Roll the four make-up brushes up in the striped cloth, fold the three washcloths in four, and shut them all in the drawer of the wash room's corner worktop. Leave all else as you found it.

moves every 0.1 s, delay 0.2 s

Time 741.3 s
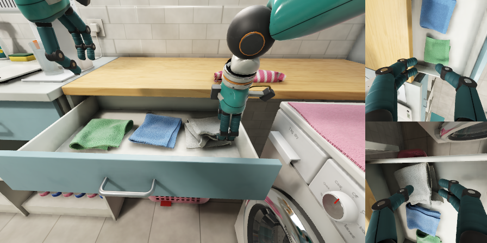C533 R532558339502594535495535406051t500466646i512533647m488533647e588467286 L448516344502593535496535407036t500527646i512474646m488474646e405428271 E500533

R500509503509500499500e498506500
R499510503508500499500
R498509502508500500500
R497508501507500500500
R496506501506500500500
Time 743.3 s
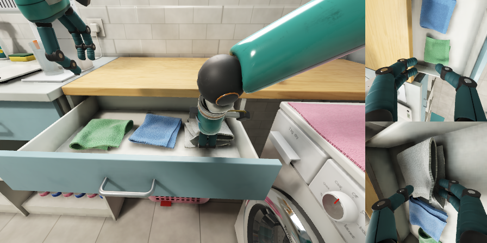C533 R520564342503582557496557418051t500466646i512533647m488533647e579476288 L448516344502593535496535407036t500527646i512474646m488474646e405428271 E500533

R492500498
R494500495498500500500
R495499493496500500500
R497499490495500500500
R498499488494500501500
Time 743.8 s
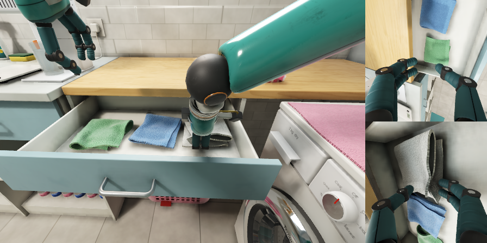C533 R516564341503583556496556417051t500466646i512533647m488533647e575477288 L448516344502593535496535407036t500527646i512474646m488474646e405428271 E500533

R498498489494500501500
R498498490494500500500
R499500493496500500500
R500500496498500500500
hold
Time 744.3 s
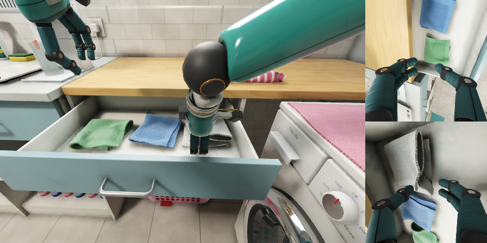C533 R515564335502588547496547412051t500466646i512533647m488533647e576475288 L448516344502593535496536407036t500527646i512474646m488474646e405428271 E500533

hold
hold
R500499500499500500500t500509500i500491500m500492500
R500498500497500500500t500503500i500498500m500499500
R500496501494500500500t500507498i500495499m500495499
R500494501491500500500t500506500i500494500m500495500
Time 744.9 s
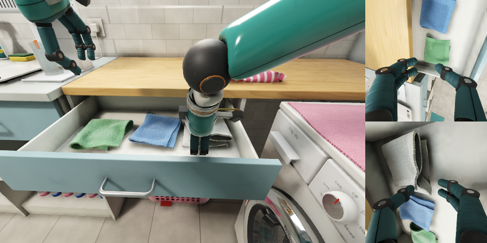C533 R515563334502589545496545411043t500469646i512530647m488530647e576474288 L448516344502593535496535407036t500527646i512474646m488474646e405428271 E500533

R500492501489500501500t500505500i500495500m500495500
R500491502488500501500t500504500i500495500m500496500
R500491502488500501500i500497500m500495500
R499492501488500500500t500505498i500496499m500497499
R500492501489500500500t500501500i500499500m500498500
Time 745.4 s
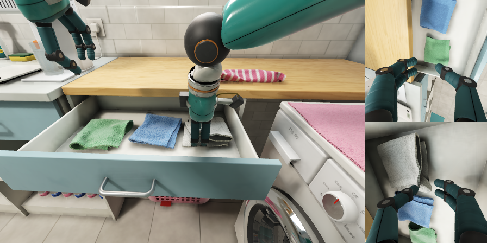C533 R515560334501596527495527404031t500476645i512523647m488525646e576472289 L448516344502593535496536407036t500527646i512474646m488474646e405428271 E500533

R500492501490500501500t500503500i500497500m500498500
R500495501493500501500t500507499i500494499m500495499
R500498500496500500500t500499500i500501500m500499500
R500499500498500500500t500497501
Rt500495501i500503501m500502501
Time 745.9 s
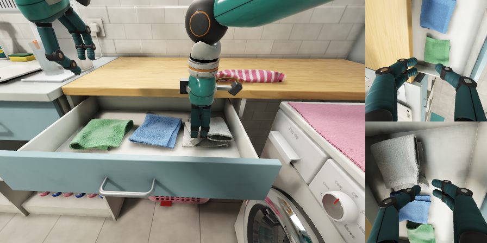C533 R515556335500599511495511401022t500481645i512519646m488521646e573472289 L448516344502593535496536407036t500527646i512474646m488474646e405428271 E500533

hold
hold
R499502500t500498500i500502500m500502500
R497503500t500498500m500502500
R494505501499500500500e490501501
R492507502498500500500
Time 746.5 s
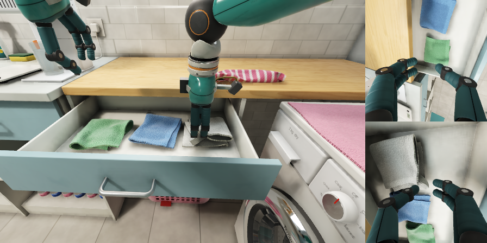C533 R514556335500600509495509401028t500477645i512522647m488522647e572472289 L448516344502593535496536407036t500527646i512474646m488474646e405428271 E500533

R490508502498500500500
R491509502498500500500
R491509502498500500500
R493509501
R497509501499500500500
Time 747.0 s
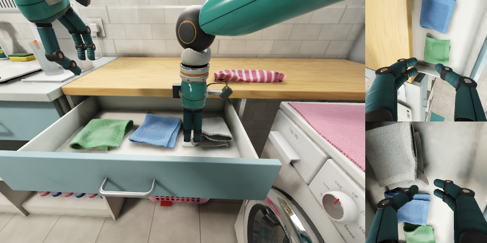C533 R510560335500600506495506400031t500476645i512523647m488523647e566475289 L448516344502594535496535407036t500527646i512474646m488474646e405428271 E500533

R500509501499500500500
R501510500499500500500
R501509500
R503507500
R505505500499500500500
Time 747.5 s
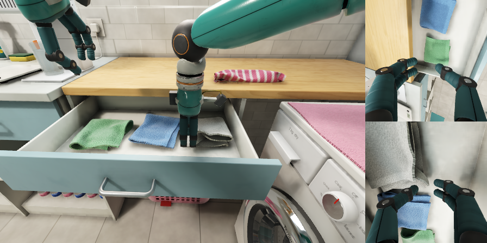C533 R508565336500600503495503400031t500476645i512523647m488523647e562479289 L448516344502593535496535407036t500527646i512474646m488474646e405428271 E500533

R506503500
R505501500500500500500
R504500500
R503501500
hold
